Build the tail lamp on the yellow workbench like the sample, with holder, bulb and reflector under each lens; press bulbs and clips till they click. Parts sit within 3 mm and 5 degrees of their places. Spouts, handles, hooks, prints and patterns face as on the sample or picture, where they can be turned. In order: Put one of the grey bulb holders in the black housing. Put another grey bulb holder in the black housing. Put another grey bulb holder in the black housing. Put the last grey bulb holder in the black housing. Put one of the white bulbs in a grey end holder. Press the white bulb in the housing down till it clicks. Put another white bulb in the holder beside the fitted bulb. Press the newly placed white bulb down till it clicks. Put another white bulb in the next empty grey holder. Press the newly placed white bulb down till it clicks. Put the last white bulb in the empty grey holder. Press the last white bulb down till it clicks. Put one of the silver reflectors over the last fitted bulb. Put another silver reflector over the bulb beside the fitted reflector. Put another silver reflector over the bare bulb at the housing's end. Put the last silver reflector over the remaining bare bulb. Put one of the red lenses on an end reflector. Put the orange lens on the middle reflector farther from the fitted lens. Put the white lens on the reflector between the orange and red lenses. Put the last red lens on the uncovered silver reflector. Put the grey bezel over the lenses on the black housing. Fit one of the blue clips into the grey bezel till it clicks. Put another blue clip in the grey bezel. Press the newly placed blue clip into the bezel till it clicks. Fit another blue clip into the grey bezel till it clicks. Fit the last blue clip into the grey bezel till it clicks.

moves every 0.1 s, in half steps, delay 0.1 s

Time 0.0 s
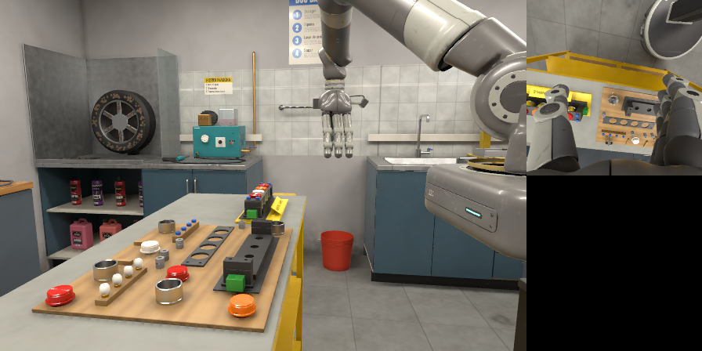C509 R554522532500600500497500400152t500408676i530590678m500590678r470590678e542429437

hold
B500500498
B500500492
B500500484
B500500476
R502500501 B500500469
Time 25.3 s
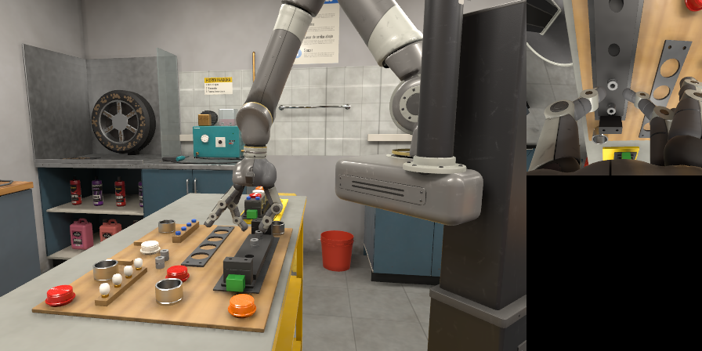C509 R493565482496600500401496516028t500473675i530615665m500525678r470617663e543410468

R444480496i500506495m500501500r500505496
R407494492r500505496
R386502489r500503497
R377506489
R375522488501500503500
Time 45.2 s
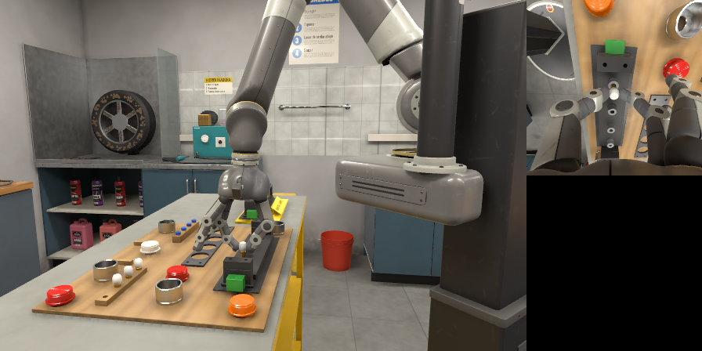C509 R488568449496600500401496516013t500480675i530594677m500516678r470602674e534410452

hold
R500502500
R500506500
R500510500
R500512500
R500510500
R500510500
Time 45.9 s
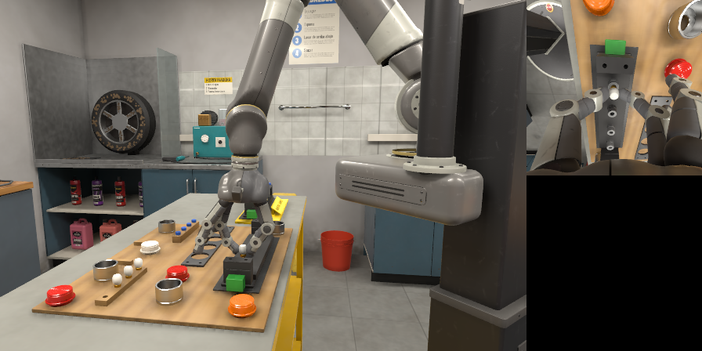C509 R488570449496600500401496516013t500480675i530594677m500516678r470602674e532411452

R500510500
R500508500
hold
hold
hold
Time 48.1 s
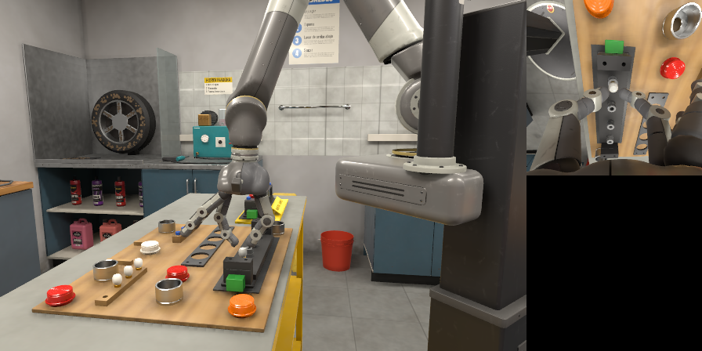C509 R488565449496600500401496516015t500479675i530624657m500518678r470624657e537408452

Rm500495500
Rt500504501m500495500
Rt500504501m500495500
Rt500504500m500495500
Rt500505500m500496500
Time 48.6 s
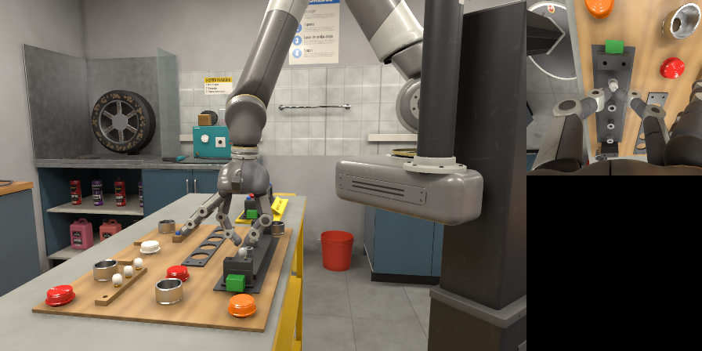C509 R488565449496600500401496516005t500483676i530625657m500512678r470625657e537408452

Rt500505500
R500504500t500503500m500499500
R498510499t500510495i500497503m500483492r500498502
R497514501t500506497i500493506m500489495r500491508
R499518502t500503499i500493506m500494498r500491508
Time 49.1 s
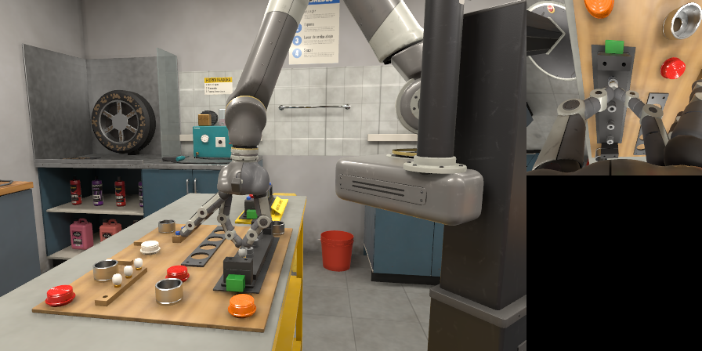C509 R488566448496600500401496516000t500488676i530624657m500508678r470625657e536409452

R502524501t500502499i500492506m500496499r500492506
R503528499t500502499i500492506r500497502
R501528498t500504498m500491497r500501499
R502532501i500499501r500507495
R502534501t500505499i500503498r500508494
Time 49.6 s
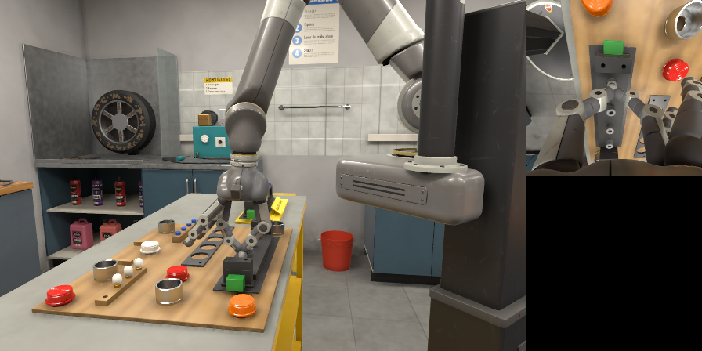C509 R487569448495600500401495516000t500488675i530613666m500508678r470611668e533411452

Ri500504497r500508494
hold
Ri500503498
hold
R502524501
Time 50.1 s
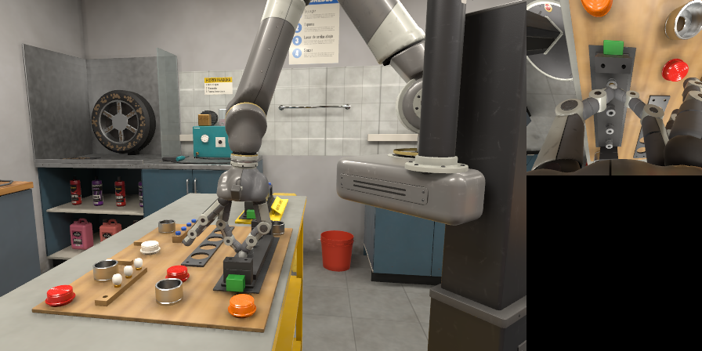C509 R487569448495600501401495516000t500488675i530616664m500508677r470619662e533411452

R502506501i500501499r500502498
R502490501i500502498m500490497
R502478501
R486474496t500503499i500502498m500494497r500505496
R459478489t500496500i500503498m500503499r500505496
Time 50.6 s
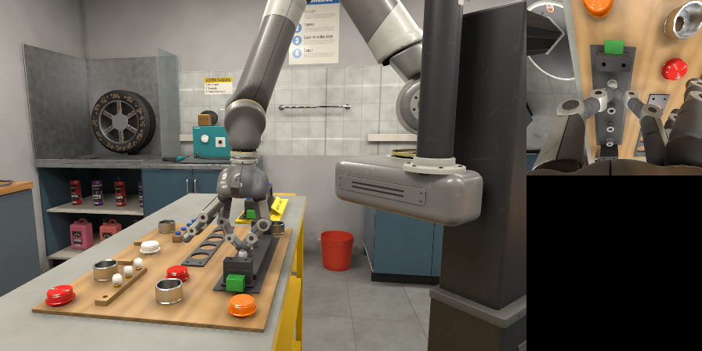C509 R487566449496600500401496516000t500488676i530619662m500507678r470617664e536409452

R426490483t500488500i500504496m500514500r500505496
R396498476t500486500i500504496m500517500r500505496
R379500470
R376500468
R376500468
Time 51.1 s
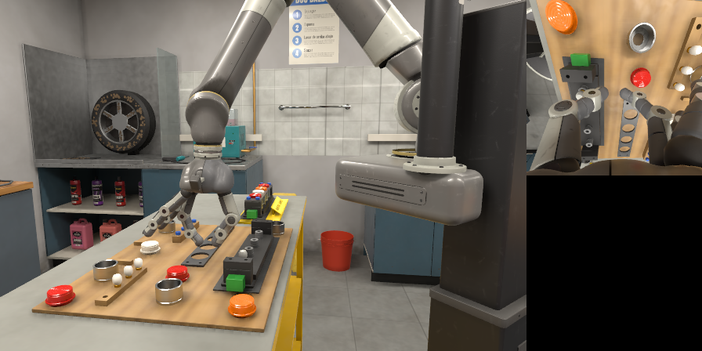C509 R465563443496600500401496516022t500476676i530624657m500522678r470623658e526415451

R375502470501500503500
R379514470
R389530473
R408536479
R436532486
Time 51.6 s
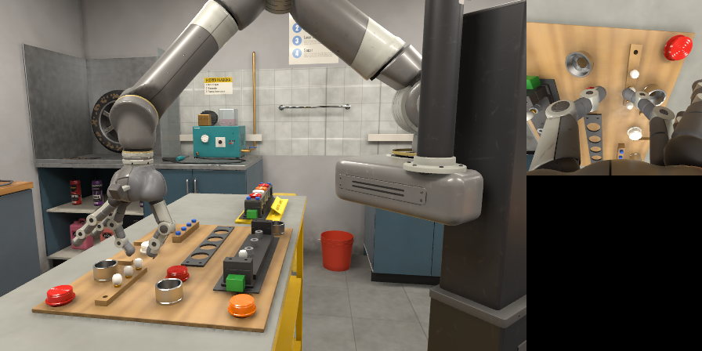C509 R432566435497600501401497516028t500474676i530625656m500524678r470624657e507432447

R464522492
R486510496
R496502500
hold
hold
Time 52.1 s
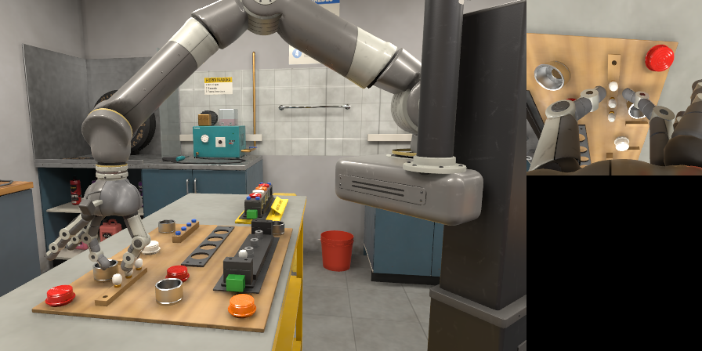C509 R422572432496600501401496516028t500474676i530625656m500525678r470624657e501441445

R502500501
hold
hold
R500500500
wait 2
R500512500
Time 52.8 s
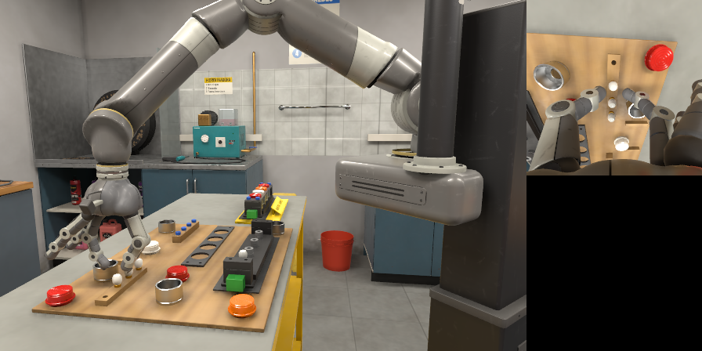C509 R422572433496600501401495516028t500474676i530625656m500525678r470624657e501441445

R499522502
R499530502
R502530501t500504500m500496500
R502524501t500505500m500495500
R500516500t500505500m500495500
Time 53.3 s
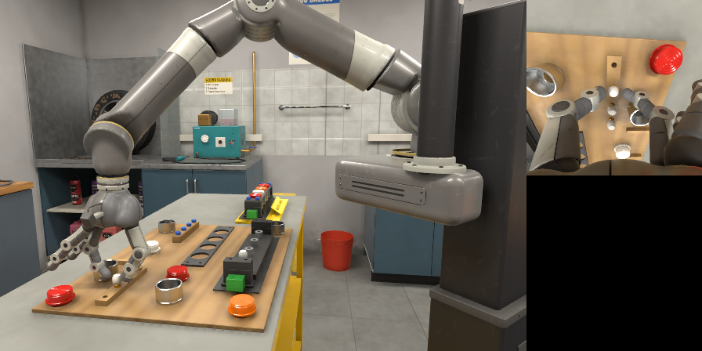C509 R422578433496600501401496516025t500475676i530625656m500523678r470624657e499445445

Rt500501500m500499500
Rt500504499i500498502m500493498r500498502
Rt500502500i500500501m500498500r500500499
Rt500505499i500498502m500493498r500499501
R502498501t500509497i500494505m500487495r500496504
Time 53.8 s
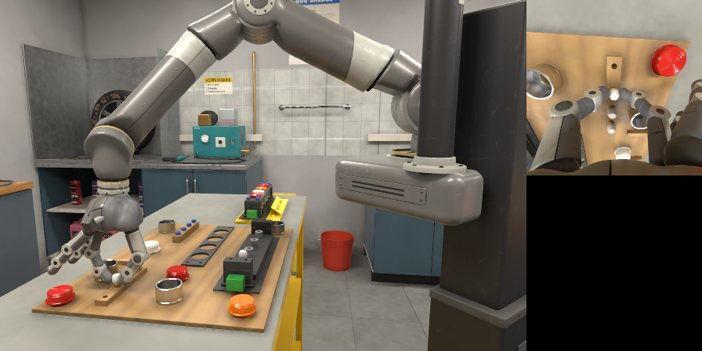C509 R422580433496600501401496516016t500479676i530624657m500518678r470624658e498446445

R502484501t500513495i500493506m500481492r500494505
R504466502i500492506r500491507
R516446508t500513495i500492506m500481492r500492506
R534434518i500492506r500492506
R564446532i500492505r500492505
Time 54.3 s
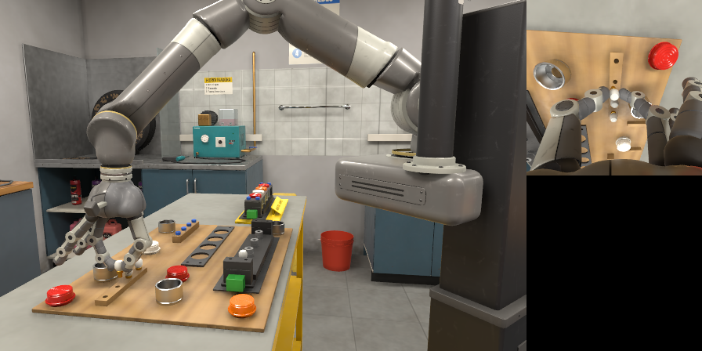C509 R423573433495600501401495516013t500480675i530615665m500517677r470614666e502440446

R596470545i500492505
R610488553i500492505
R613496555i500492505r500495503
R613500555i500492504r500494503
R615502556
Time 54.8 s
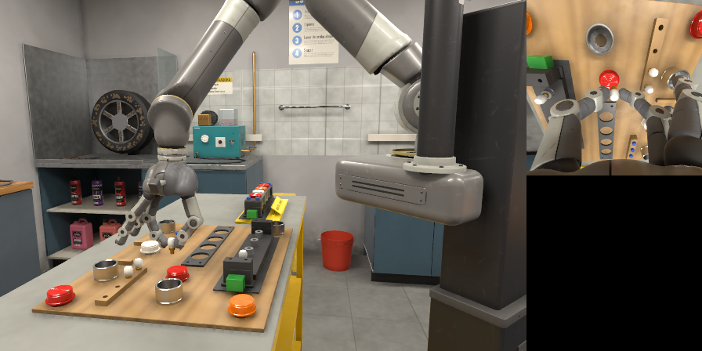C509 R451565447495600501401495516013t500481675i530602673m500517677r470604672e518422452

R615500556i500496502r500496502
R612500554i500496502r500496502
R605502549
R592504543
R568512534
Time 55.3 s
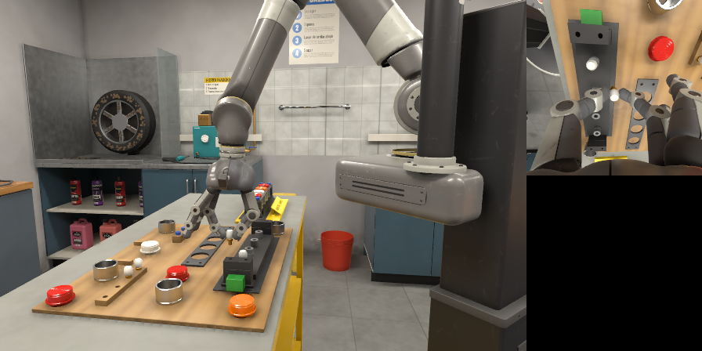C509 R482565462495600500401495516013t500481675i530595676m500517677r470597675e534411459

R543518522r500498500
R521514512
R507506503
hold
hold
